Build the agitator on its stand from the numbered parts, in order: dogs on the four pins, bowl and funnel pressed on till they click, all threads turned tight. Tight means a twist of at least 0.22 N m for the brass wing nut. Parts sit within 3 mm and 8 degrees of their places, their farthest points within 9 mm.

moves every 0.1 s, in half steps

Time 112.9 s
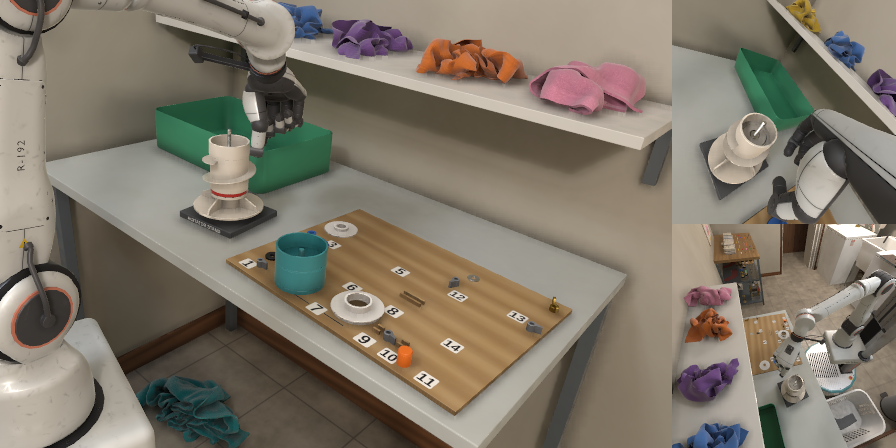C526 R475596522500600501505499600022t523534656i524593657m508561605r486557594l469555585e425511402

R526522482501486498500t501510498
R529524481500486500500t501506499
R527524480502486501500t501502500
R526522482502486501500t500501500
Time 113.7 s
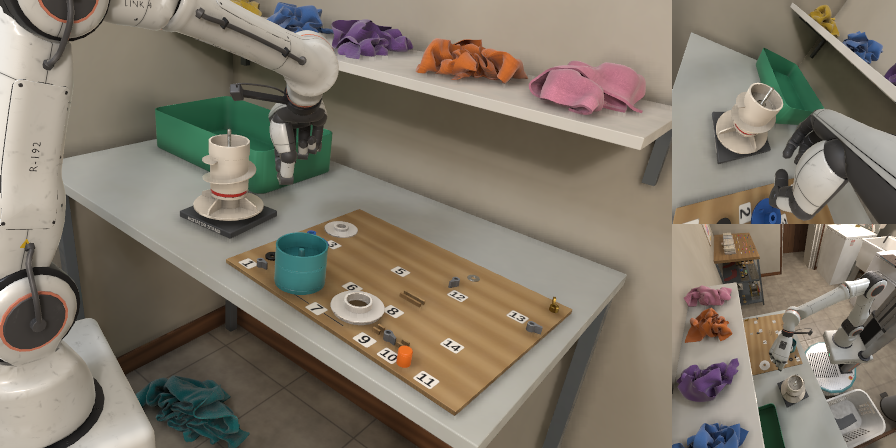C526 R487607515500600502483498598011t524543654i525589657m509562605r486557593l470555584e432513407

R528524483500486500500t500501500i500501500m500500501
R528524483500486500500
R527522480500486500500
R524524481500486500500
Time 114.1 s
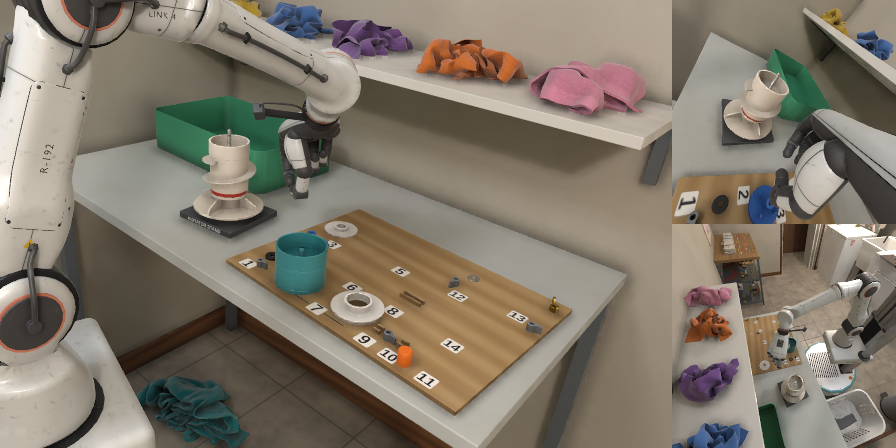C526 R493612511500600503472497596010t524544654i525590656m509562605r486557594l470555585e437515410

R526524482500486500500
R526524482500486500500
R526526482500486500500
R523526483500488500500
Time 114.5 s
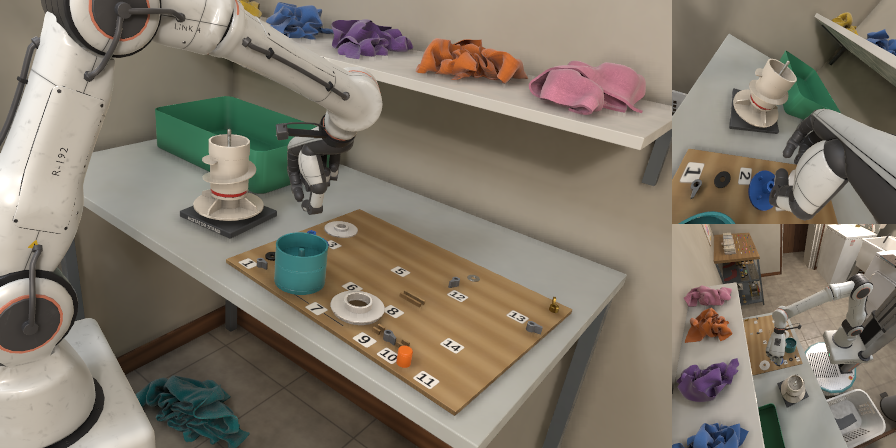C526 R499618508499600503462497592010t524544654i525590656m509562605r486557594l470555585e443517414

R523526483500490500500
R521526484
R520528486500498500500
R515524489
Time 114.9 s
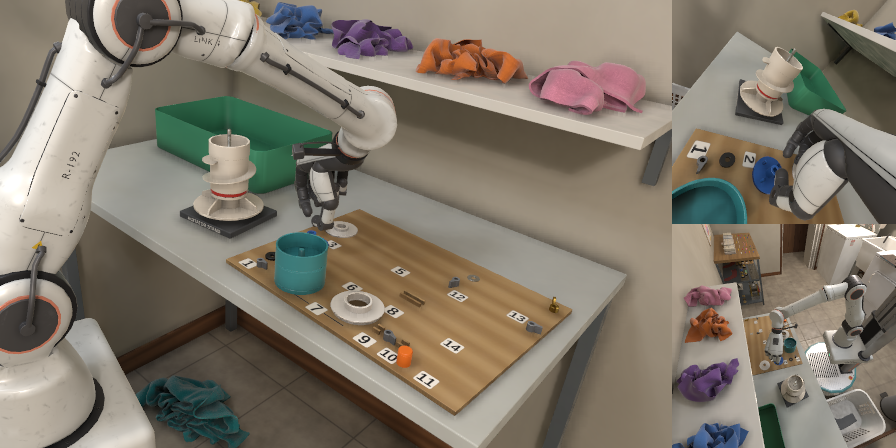C526 R504624505499600503458497591010t524544654i525590656m509562605r486557594l470555585e449520416

R507518494
R500510496
hold
R501498498500500500500
